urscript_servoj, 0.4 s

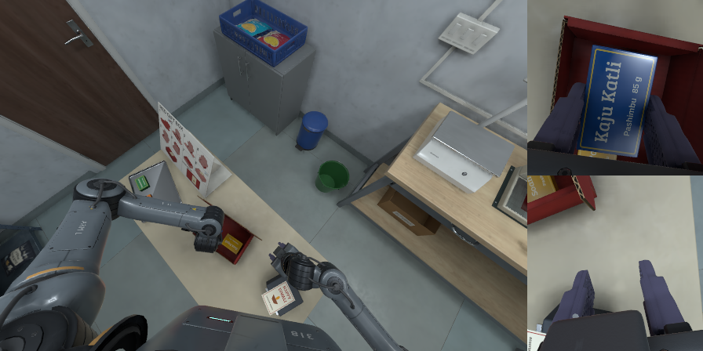R joints -20 29 -39 131 -40 -73 33, 196 -49 163, 19 28 -94, 83 -56 0, 45. L joints 53 39 -111 119 -83 -58 67, 233 245 106, 17 26 -95, 91 -41 5, 54. Torso joints 648. Base. Head 9 69. Camera 215 8 915, 36 5 -93, 15 -99 0
servoj([-0.3462, 0.5117, -0.6874, 2.2860, -0.6944, -1.2745, 0.5758]) # right
rq_move(133) # right
servoj([0.9168, 0.6872, -1.9309, 2.0766, -1.4541, -1.0209, 1.1661]) # left
rq_move(108) # left
set_torso([0.648])
set_base([0.000, 0.000, 0.0000])
set_head([0.1500, 1.1997])

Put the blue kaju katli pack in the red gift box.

servoj([-0.3444, 0.5131, -0.6891, 2.2846, -0.6926, -1.2731, 0.5758]) # right
servoj([0.8851, 0.6644, -2.0318, 1.9012, -1.0907, -1.0368, 0.8650]) # left
rq_move(114) # left
set_base([0.000, 0.000, -0.0006])
set_head([0.1486, 1.2001])
